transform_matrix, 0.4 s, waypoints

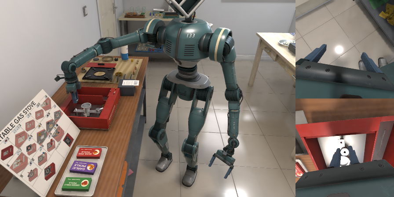R 563 -442 913, 0 -1 -100, -81 -58 1, 24. L 224 370 469, 51 -17 -84, -35 -94 -2, 110. Base. Camera 1271 522 1618, -71 -46 -53, -54 84 -1
right matrix: 0.585 -0.811 -0.003 0.563 -0.811 -0.585 -0.005 -0.442 0.002 0.006 -1.000 0.913; gripper: 0.024
left matrix: 0.789 -0.345 0.509 0.224 -0.303 -0.938 -0.167 0.370 0.535 -0.023 -0.845 0.469; gripper: 0.110
base: 0.000 0.000 0.000

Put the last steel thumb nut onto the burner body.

right matrix: 0.672 -0.740 0.003 0.569 -0.740 -0.672 -0.012 -0.433 0.011 0.006 -1.000 0.887; gripper: 0.000
